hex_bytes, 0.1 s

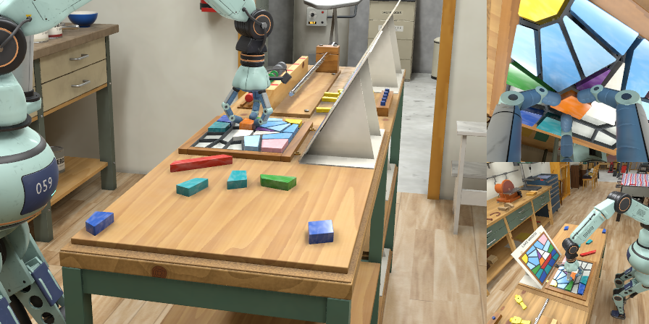R 17 476 1842, -3 100 1, -30 0 -95, 32, tips 0 -20 130, 22 11 132, -24 11 132. Base. Camera 519, 0 30 95, 100 0 0

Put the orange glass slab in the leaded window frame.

8007F8810800800800E28800800800800800800800800800800800800
